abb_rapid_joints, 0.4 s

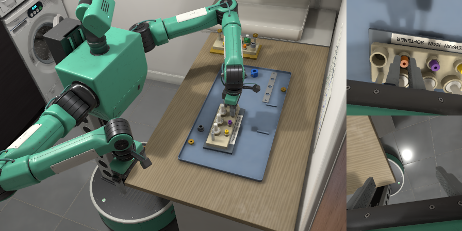R joints 140 71 -120 120 -68 98 -134, 442 -372 245, 0 0 -100, 0 -100 0, 110. L joints 100 42 -104 108 -85 80 -107, 553 177 65, -1 -1 -100, 14 -99 1, 14. Torso joints 577. Base. Camera 956 -795 1161, -42 56 -72, 86 49 -12
T_ROB_R: MoveAbsJ [140.1,71.0,-119.7,119.8,-67.9,98.4,-133.7], vmax, fine, tool0;
T_ROB_R: g_MoveTo 110.0;
T_ROB_L: MoveAbsJ [99.8,41.8,-104.2,108.0,-84.9,80.0,-107.4], vmax, fine, tool0;
T_ROB_L: g_MoveTo 14.3;
Set_torso [577.1];
Set_base [0.0,0.0,0.0];

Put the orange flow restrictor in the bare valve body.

T_ROB_R: MoveAbsJ [140.3,71.2,-119.7,120.0,-67.9,98.5,-133.7], vmax, fine, tool0;
T_ROB_L: MoveAbsJ [99.9,41.8,-104.2,108.1,-84.9,80.1,-107.2], vmax, fine, tool0;
T_ROB_L: g_MoveTo 29.3;
Set_base [0.0,0.1,0.0];
